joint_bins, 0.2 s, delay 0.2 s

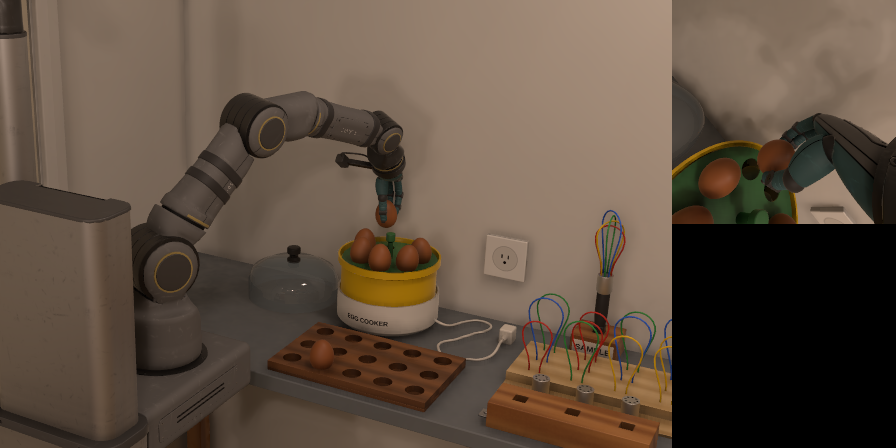R joints 26 35 11 73 15 39 -36, 621 -133 1040, 0 -1 -100, 99 13 0, 35, tips 13 14 104, 18 63 105, 3 61 105. Torso joints 576. Base. Camera -1160 -934 1701, 84 43 -33, 47 -88 3

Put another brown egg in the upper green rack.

130 135 130 131 130 120 124 65 128 128 128 128 128 128 128 128 128 128 128 128 128
